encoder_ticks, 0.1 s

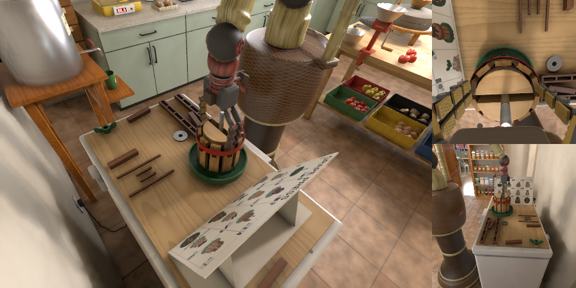R joints -31 15 40 93 0 32 19, 481 270 183, 0 0 -100, 22 -98 0, 128. Torso joints 402. Base. Camera 746 709 674, -35 -58 -73, -88 46 6
1696,2221,2505,3103,2046,2409,2260,128,402,0,0,2048

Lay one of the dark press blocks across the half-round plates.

1695,2212,2499,3107,2046,2419,2261,128,402,0,0,2048
